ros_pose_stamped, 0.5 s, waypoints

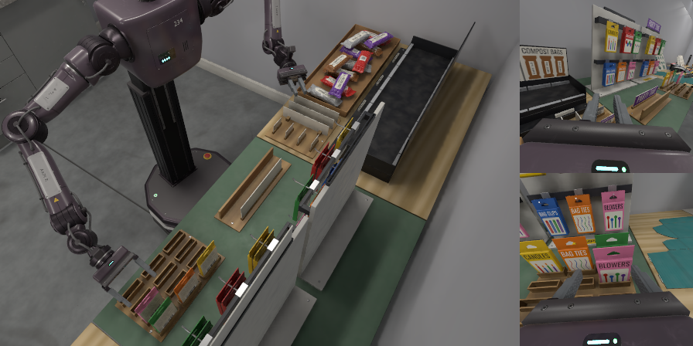R 592 -552 113, 89 17 -42, 19 -98 0, 90. L 434 324 179, 86 -50 -6, -50 -87 0, 26. Base. Camera 1084 -567 1153, -41 42 -81, 72 69 0
right_pose: {position: {x: 0.5925, y: -0.5517, z: 0.1131}, orientation: {x: -0.839, y: -0.079, z: -0.536, w: 0.052}}
right_gripper: {position: 0.0900}
left_pose: {position: {x: 0.4338, y: 0.3239, z: 0.1794}, orientation: {x: 0.703, y: -0.190, z: 0.663, w: 0.176}}
left_gripper: {position: 0.0257}
base: {forward: 0.0000, left: 0.0000, turn_left: 0.000}

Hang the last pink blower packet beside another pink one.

right_pose: {position: {x: 0.5985, y: -0.5696, z: 0.1034}, orientation: {x: -0.839, y: -0.078, z: -0.536, w: 0.050}}
left_pose: {position: {x: 0.4338, y: 0.3243, z: 0.1792}, orientation: {x: 0.703, y: -0.189, z: 0.663, w: 0.176}}
base: {forward: 0.0000, left: 0.0001, turn_left: 0.000}
